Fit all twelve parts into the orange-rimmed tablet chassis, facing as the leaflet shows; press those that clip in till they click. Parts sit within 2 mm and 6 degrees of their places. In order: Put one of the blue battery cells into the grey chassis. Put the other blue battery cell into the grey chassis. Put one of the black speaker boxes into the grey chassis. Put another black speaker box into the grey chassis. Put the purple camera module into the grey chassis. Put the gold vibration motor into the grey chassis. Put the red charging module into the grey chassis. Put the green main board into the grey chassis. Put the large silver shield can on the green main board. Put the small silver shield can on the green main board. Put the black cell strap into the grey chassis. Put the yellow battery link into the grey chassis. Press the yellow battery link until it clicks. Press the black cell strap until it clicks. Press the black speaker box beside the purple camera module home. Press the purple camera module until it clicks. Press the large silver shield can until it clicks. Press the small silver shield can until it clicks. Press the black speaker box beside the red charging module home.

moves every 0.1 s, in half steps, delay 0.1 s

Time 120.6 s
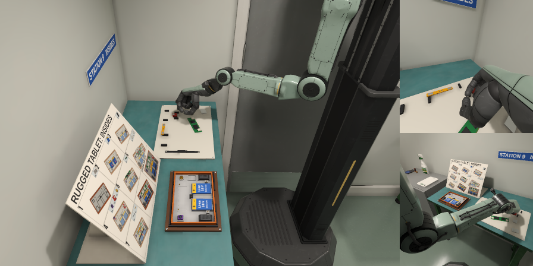C538 R486678517465588467430499572000t522544629i525568630m508552589r487549580e607618479

R498520566500510498500
R499522542
R499522524502502500500
R500518510
R500508504
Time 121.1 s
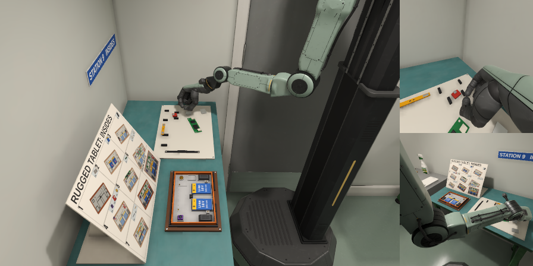C538 R486683532463588469436501577000t522544629i525568630m508552589r487549580e600617483

R500504500
hold
hold
hold
hold
R494500498
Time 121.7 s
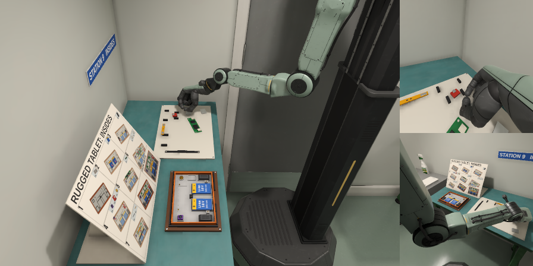C538 R486685533463588470437500577000t522544629i525568630m508552589r487549580e600617483

R486500496
R476504493500496500500
R468510491500492500500
R464514489500494500500
R466518491502496500500
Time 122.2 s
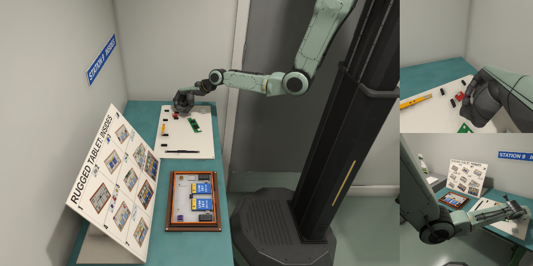C538 R480686531464588468434500575000t522544629i525568630m508552589r487549580e596617485

R480520493
R492516498500498500500
R500512498
R500508500
R498506500
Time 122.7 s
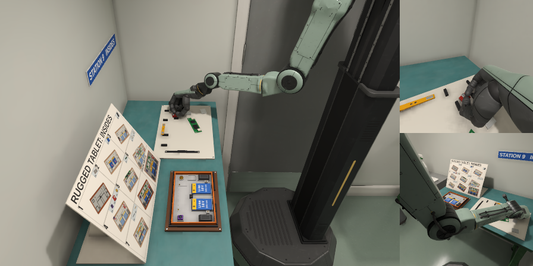C538 R476690530465588468432500574000t523545628i525568630m508552589r487549580e591616488

R494506498i499501501
R486506498
R482506497
R486506498t498499501i499502501
R492504500t498498501
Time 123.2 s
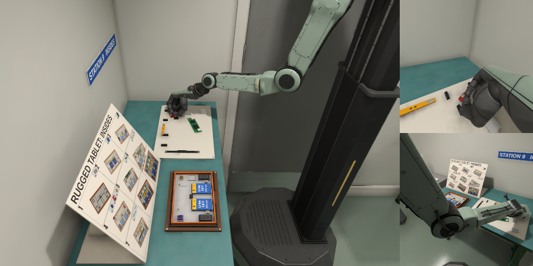C538 R473690529465588468432500574000t523546628i525567630m508552589r487549580e588616489

R496500500
R500496498t498496501i499503501
R502490498t499492501i499505500
R502486498500502500500t500488501i499508500
R502486498500506500500t501489501i499509499
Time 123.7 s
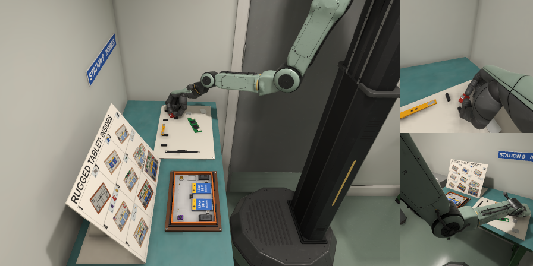C538 R472688529465588468433500574003t521540629i524573631m508552589r487549580e588616489

R502486496500512500500t501494500i499507500
R504488494500520500500
R504490492500528500500
R506492492500530500500
R506494490500530500500
